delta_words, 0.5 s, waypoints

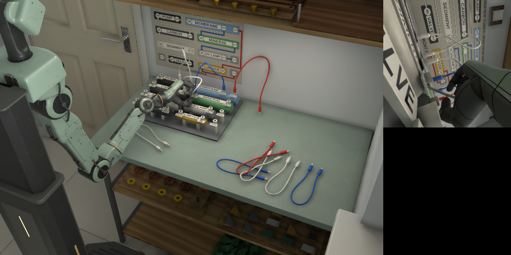R -36 1146 1564, 84 53 14, 25 -59 77, 8, tips 22 37 129, 24 76 131, 8 52 89, -13 48 80. Base. Camera 1249, -3 65 76, 100 4 0

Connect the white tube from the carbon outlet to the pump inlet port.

R right 2 down 2 tipaway 0 close 7t500506500i501490500m500500500r500501500
